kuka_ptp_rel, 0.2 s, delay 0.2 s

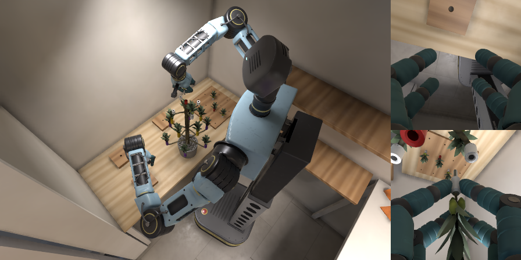R joints 125 19 -107 103 111 -102 66, 409 -104 489, 7 -43 -90, 98 18 -1, 3, tips 19 -10 129, 19 10 130, -19 6 128, -19 -4 128. L joints 31 49 -41 110 57 -100 132, 431 245 244, 0 0 -100, 0 -100 0, 39, tips 19 28 131, 19 -28 131, -19 -28 131, -19 28 131. Torso joints 817. Base. Camera 16 495 1201, 27 -49 -83, -87 -50 1

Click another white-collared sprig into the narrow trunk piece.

R: PTP_REL {A1 -0.53, A2 -5.01, A3 0.48, A4 -4.75, A5 0.93, A6 -0.33, A7 0.43}
R: GRIP(0.0)
R: SET_index({index_x 1.0, index_y -0.8, index_z -0.9})
L: PTP_REL {A1 0.04, A2 -0.05, A3 -0.03, A4 0.03, A5 -0.03, A6 -0.07, A7 0.06}
L: GRIP(39.1)
